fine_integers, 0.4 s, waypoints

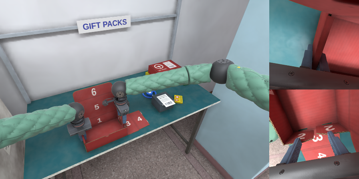R 763 171 84, 0 0 -100, 99 15 0, 63. L 727 404 32, -1 0 -100, 17 -99 0, 9. Base. Camera 148 303 773, 75 -26 -61, -32 -95 1
76259,17079,8378,-20467,-23813,25,6338,72719,40363,3204,-31297,-2622,117,943,0,0,0

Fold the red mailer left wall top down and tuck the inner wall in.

76169,16976,7459,-20499,-23795,104,6376,72710,40432,1307,-31269,-2688,111,896,-2,1,3
